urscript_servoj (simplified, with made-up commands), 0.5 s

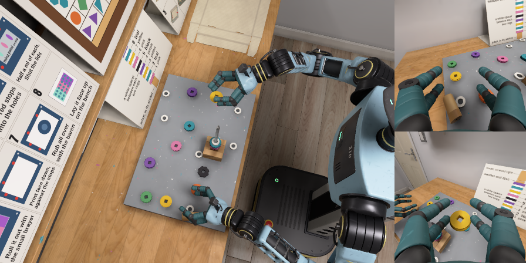R joints 28 33 -21 132 38 -69 106, 528 -92 296, 77 51 -38, 55 -83 0, 33, tips 19 -25 131, 19 25 131, -19 27 131, -19 -27 131. L joints -13 30 -4 129 14 -43 99, 525 233 125, 91 -17 -39, -24 -96 -12, 64, tips 19 40 131, 19 -40 131, -19 -41 131, -19 40 131. Torso joints 686. Base. Camera 463 433 1264, 9 -37 -93, -97 -26 1
right: servoj([0.4921, 0.5846, -0.3673, 2.3063, 0.6675, -1.1993, 1.8547])
right: rq_move(179)
right: set_thumb([0.019, -0.025, 0.131])
right: set_index([0.019, 0.025, 0.131])
right: set_middle([-0.019, 0.027, 0.131])
right: set_ring([-0.019, -0.027, 0.131])
left: servoj([-0.2221, 0.5245, -0.0761, 2.2430, 0.2414, -0.7552, 1.7225])
left: rq_move(109)
left: set_thumb([0.019, 0.040, 0.131])
left: set_index([0.019, -0.040, 0.131])
left: set_middle([-0.019, -0.041, 0.131])
left: set_ring([-0.019, 0.040, 0.131])
set_torso([0.686])
set_base([0.000, 0.000, 0.0000])

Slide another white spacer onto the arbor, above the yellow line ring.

right: servoj([0.6105, 0.3911, -0.5962, 2.3009, 0.5196, -1.2833, 1.9276])
right: rq_move(178)
right: set_middle([-0.019, 0.018, 0.129])
right: set_ring([-0.019, -0.018, 0.129])
left: servoj([-0.2318, 0.3690, -0.0506, 2.1416, 0.0038, -0.7094, 1.7648])
left: rq_move(108)
left: set_thumb([0.019, 0.041, 0.131])
set_base([0.000, 0.000, -0.0001])
